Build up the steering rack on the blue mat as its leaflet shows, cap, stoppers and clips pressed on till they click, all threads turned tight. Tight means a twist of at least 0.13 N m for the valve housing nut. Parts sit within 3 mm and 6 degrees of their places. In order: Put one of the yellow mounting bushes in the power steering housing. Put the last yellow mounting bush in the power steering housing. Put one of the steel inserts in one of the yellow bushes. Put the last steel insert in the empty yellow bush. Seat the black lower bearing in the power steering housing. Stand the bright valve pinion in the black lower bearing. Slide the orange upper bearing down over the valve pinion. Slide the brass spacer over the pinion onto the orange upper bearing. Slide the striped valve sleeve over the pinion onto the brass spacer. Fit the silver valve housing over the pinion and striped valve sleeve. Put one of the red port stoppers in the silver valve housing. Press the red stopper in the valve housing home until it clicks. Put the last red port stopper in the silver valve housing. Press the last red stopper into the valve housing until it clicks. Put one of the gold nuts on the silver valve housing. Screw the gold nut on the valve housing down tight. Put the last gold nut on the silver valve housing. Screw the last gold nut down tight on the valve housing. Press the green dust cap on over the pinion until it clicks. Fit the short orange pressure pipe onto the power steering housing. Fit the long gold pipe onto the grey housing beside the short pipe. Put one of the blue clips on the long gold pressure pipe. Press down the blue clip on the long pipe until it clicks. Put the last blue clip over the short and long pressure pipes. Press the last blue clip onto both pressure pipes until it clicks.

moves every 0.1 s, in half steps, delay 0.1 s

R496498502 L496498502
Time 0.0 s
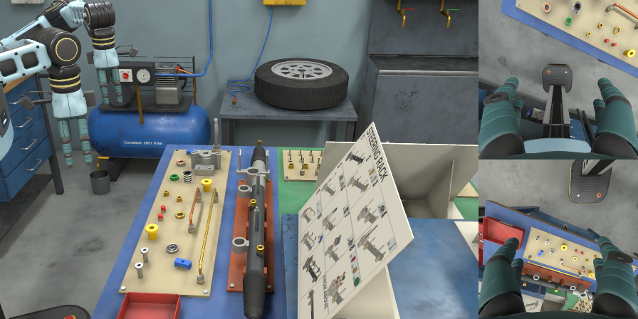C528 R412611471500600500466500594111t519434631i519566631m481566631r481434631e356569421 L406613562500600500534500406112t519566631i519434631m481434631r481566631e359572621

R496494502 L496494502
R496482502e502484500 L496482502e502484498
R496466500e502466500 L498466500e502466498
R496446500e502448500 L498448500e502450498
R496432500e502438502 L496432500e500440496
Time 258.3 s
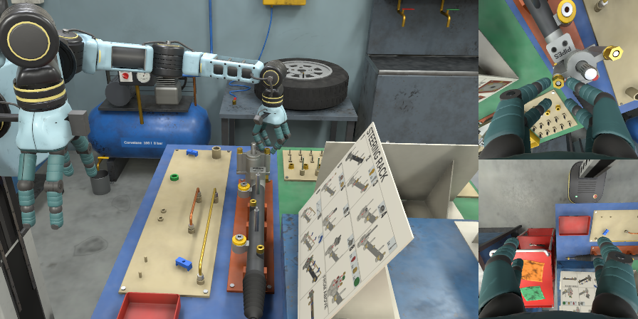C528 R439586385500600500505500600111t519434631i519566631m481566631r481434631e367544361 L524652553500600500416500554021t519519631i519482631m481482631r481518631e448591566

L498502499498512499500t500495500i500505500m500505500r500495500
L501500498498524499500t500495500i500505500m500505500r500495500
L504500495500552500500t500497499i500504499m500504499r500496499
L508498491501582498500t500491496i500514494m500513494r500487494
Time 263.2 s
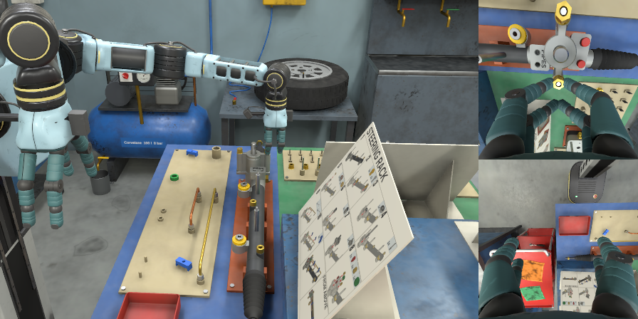C528 R438586386500600500505500600111t519434631i519566631m481566631r481434631e367544361 L526652548499600500511500599009t519513630i519488631m481495628r481506628e451590561

L485498477500660500500
L481498482500652500500
L484498487500614500500
L488498493
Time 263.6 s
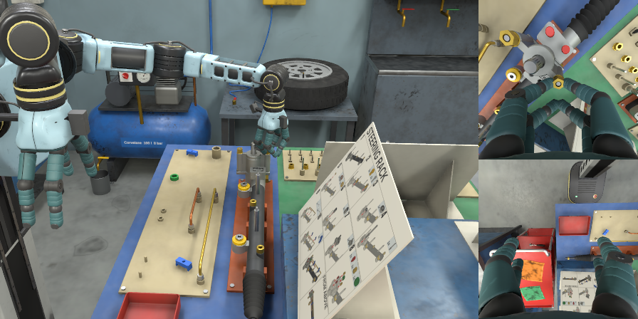C528 R438586386500600500505500600111t519434631i519566631m481566631r481434631e367544361 L524652545500600500575500566009t519513630i519488631m481495628r481506628e450590563

hold
hold
hold
hold
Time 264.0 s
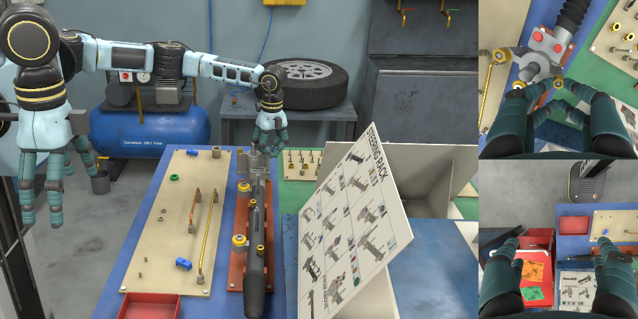C528 R438586386500600500505500600111t519434631i519566631m481566631r481434631e367544361 L523652544500600500591500541009t519513630i519488631m481495628r481506628e449590564

L498496499500492500500t500488495i500519491m500513493r500487493
L502496501500478500500t500496499i500507498m500505498r500495498
L505494504500446500500t500501500i500499500m500499500r500501500
L509496508500412500500t500503500i500497500m500497500r500503500
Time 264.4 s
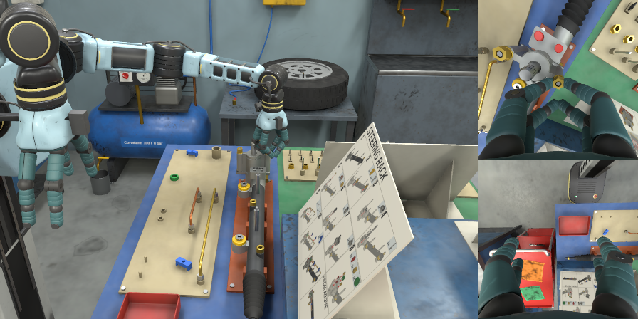C528 R438586386500600500505500600111t519434631i519566631m481566631r481434631e367545361 L523652544500600500590500544010t519513630i519487631m481495628r481506628e449590564

L512496514500380500500t500504500i500496500m500496500r500504500
L511498519501360498500
L507498523501348498500
L502498527501342498500m500494501r500505501
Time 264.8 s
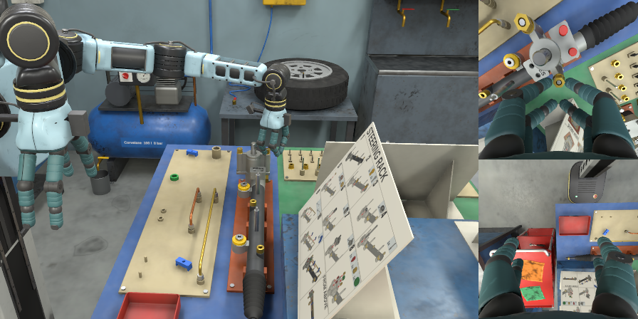C528 R439586385500600500505500600111t519434631i519566631m481566631r481434631e367544361 L526652546500600500545500589018t519517631i519483631m481491629r481510629e451589562

L496500527500340500500m500493501r500506501
L492500527500340500500m500493501r500506501
L488500524500340500500i500499499m500495501r500505501
L484498520500346500500t500501500m500497501r500503501
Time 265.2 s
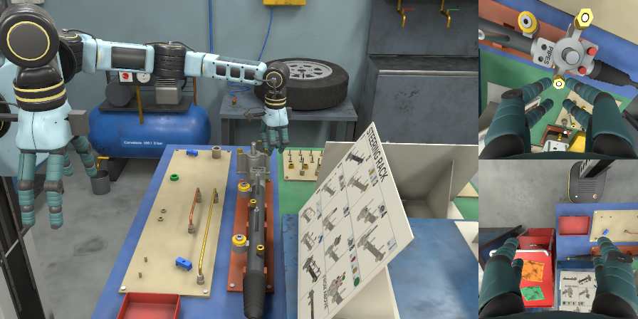C528 R438586385500600500505500600111t519434631i519566631m481566631r481434631e367545361 L525652550499600500462499593019t519518631i519482631m481484630r481515630e450590562

L485498516500386500500i500499500m500498501r500502501
hold
hold
L496500502498490499500
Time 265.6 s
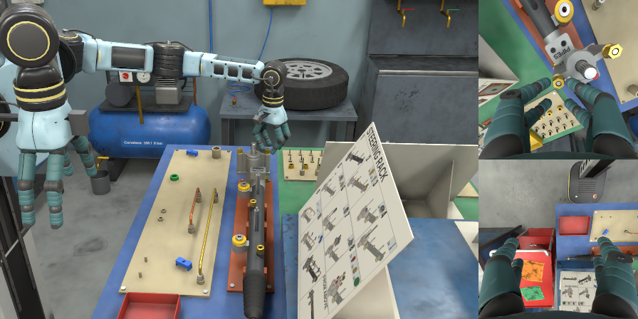C528 R438586386500600500505500600111t519434631i519566631m481566631r481434631e367545361 L524652552499600500417499556021t519519631i519481631m481482631r481518631e449590565

hold
hold
L497498500
Lt500496500i500505500m500504500r500496500
hold
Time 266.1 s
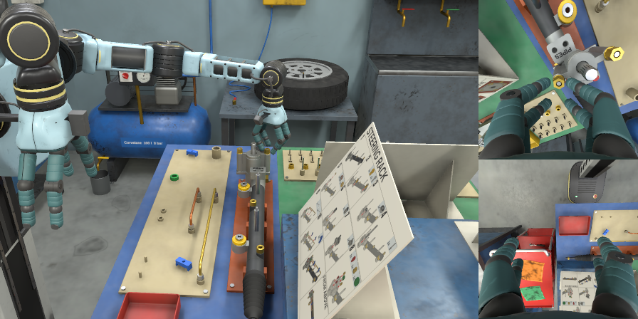C528 R438586385500600500505500600111t519434631i519566631m481566631r481434631e367545361 L524652552500600500416500554021t519519631i519481631m481482631r481518631e448591566

L497500500501504498500t500496500i500505500m500504500r500496500
L497500500501512498500t500496500i500505500m500504500r500496500
L500500500501524498500t500501500i500505500m500504500r500496500
L504500495500552500500t500498499i500505498m500503499r500497499
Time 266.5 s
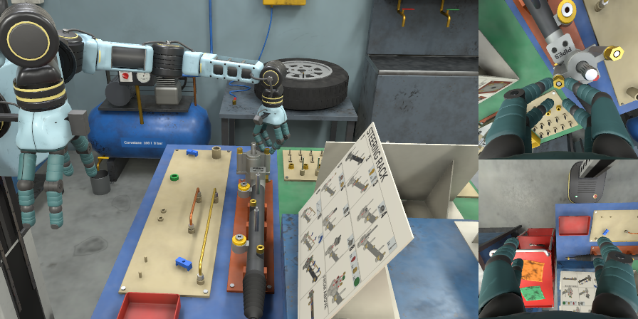C528 R438586385500600500505500600111t519434631i519566631m481566631r481434631e367544361 L524652552500600500417500556013t519515631i519486631m481486631r481514631e448591566

L506500492500582500500t500492497i500514494m500511495r500489495
L508500486500614500500t500485493i500522488m500519490r500481490
L507498482500638500500t500483493i500525487m500521489r500480489
L503498477500652500500t500483493i500525487
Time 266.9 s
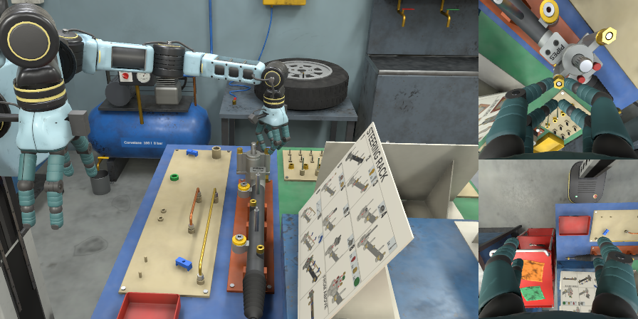C528 R439586385500600500505500600111t519434631i519566631m481566631r481434631e367544361 L525652551500600500442500582010t519514630i519488631m481494628r481506628e449590564

L499498476501658498500t500484493m500516491
L494498475501660498500
L488498477500662500500
L483498479500662500500
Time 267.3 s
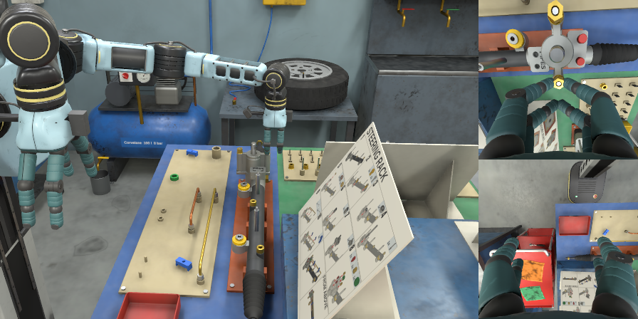C528 R439586385500600500505500600111t519434631i519566631m481566631r481434631e367545361 L526652548500600500521500598009t519513630i519488631m481495628r481505628e450590562

L480498484500654500500
L483498489500614500500
hold
hold
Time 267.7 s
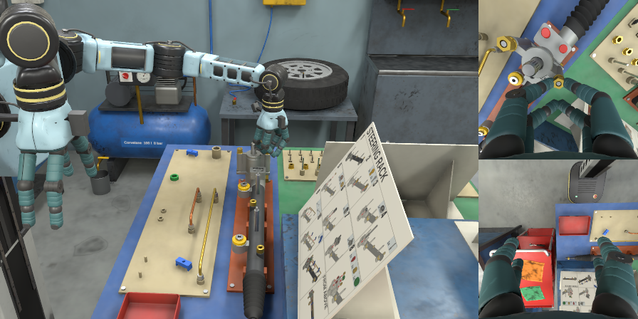C528 R438586385500600500505500600111t519434631i519566631m481566631r481434631e367545361 L524652545500600500585500552009t519513630i519488631m481495628r481505628e449590564

hold
hold
hold
L499496502500492500500t500488496i500520491m500512494r500488494
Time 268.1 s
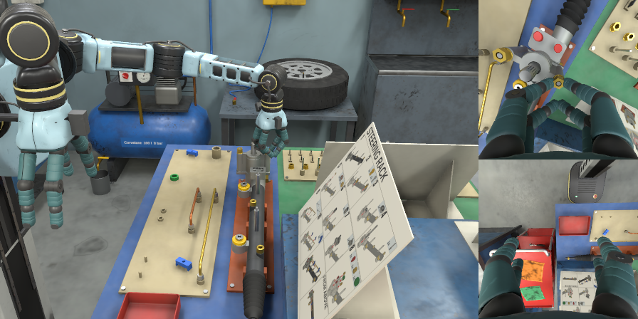C528 R438586385500600500505500600111t519434631i519566631m481566631r481434631e367544361 L523652544500600500591500541009t519513630i519488631m481495628r481505628e449590565

L500494503500480500500t500496498i500507497m500504498r500496498
L506494505500448500500t500501500i500499500m500499500r500501500
L508496509500414500500t500503500i500497500m500497500r500503500
L510496513500382500500t500504500i500497500m500497500r500503500
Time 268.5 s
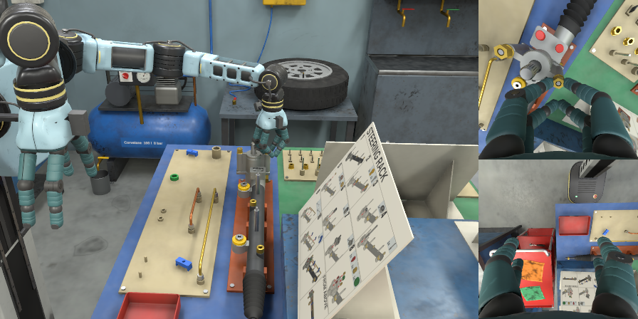C528 R439586386500600500505500600111t519434631i519566631m481566631r481434631e367545361 L524652545500600500587500550012t519514630i519486631m481494628r481506628e449590564

L511498519500360500500
L507500523500348500500r500502500
L503500525501342498500t500500501i500498499m500495501r500505501
L497500526501340498500i500498500m500493502r500507502
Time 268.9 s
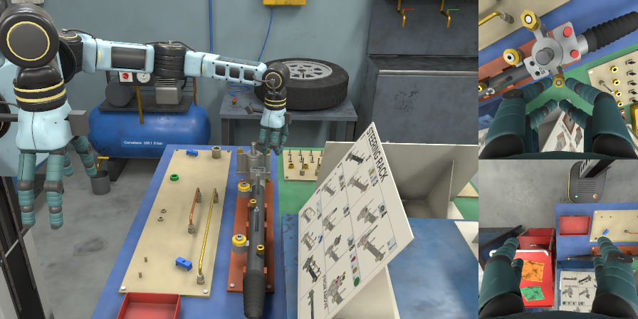C528 R438586385500600500505500600111t519434631i519566631m481566631r481434631e367544361 L526651547500600500535500593018t519518630i519484631m481491628r481509628e450589562

L492500527500340500500t500500501m500493502r500507502
L487498526500340500500t500501500i500499500m500494502r500505502
L482498522500348500500r500504502
L486498514500388500500
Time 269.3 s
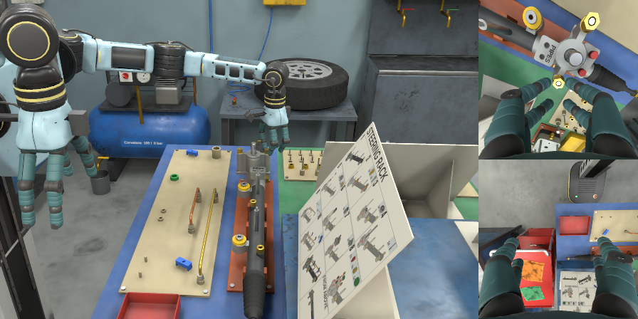C528 R438586385500600500505500600111t519434631i519566631m481566631r481434631e367545361 L525652551500600500452500588020t519518631i519482631m481484630r481516630e450590564

L490498510500434500500
Lr500501500
Lm500499500
hold
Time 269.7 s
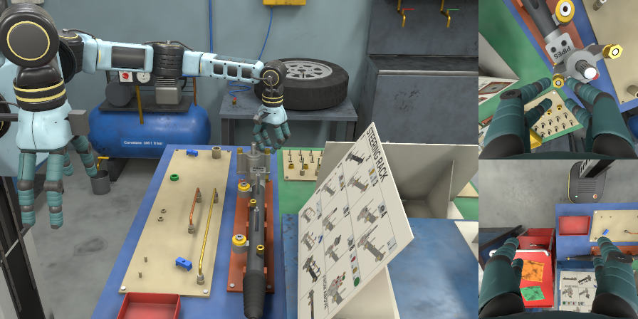C528 R438586386500600500505500600111t519434631i519566631m481566631r481434631e367545361 L524651553500600500417500556021t519518631i519482631m481482631r481518631e448590566

hold
L494504501498488499500t500495500i500505500m500504500r500495500
L493506502498478499500
L493506502498478499500t500495500r500495500
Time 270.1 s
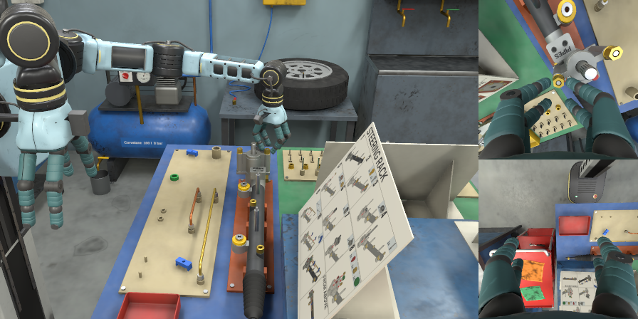C528 R438586385500600500505500600111t519434631i519566631m481566631r481434631e367545361 L524651553500600500416500554019t519518631i519482631m481482631r481518631e448590566

Li500505500m500504500r500495500
Lt499500500i500501500m500504500r500495500
Lt500501500i500500499m500504500r500495500
L498500499500508500500m500504501r500495500
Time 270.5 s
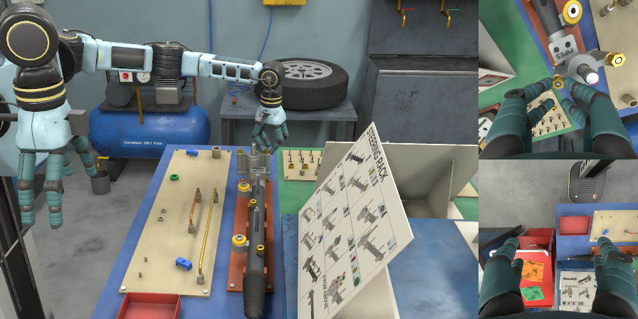C528 R438586386500600500505500600111t519434631i519566631m481566631r481434631e367544361 L523652553500600500411500545013t519514631i519486632m481487631r481512631e448591567

L500500500500520500500m500504501r500495500
L501500498500534500500m500505500r500495500
L503500497501544498500i500499501m500506500
L504500495501550498500t500488495i500517493m500517491r500483491
